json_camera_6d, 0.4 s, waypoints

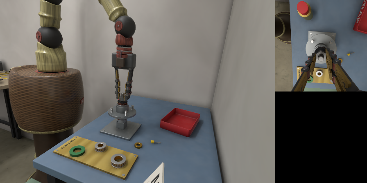R -65 15 679, -6 96 28, 97 13 -23, 28. Base. Camera 378, 6 -96 -28
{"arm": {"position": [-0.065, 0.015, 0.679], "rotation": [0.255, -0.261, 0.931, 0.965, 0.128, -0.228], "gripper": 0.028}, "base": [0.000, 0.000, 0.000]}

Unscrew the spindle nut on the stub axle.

{"arm": {"position": [-0.065, 0.013, 0.679], "rotation": [-0.639, -0.253, 0.727, 0.768, -0.142, 0.625], "gripper": 0.000}, "base": [0.000, 0.000, 0.000]}
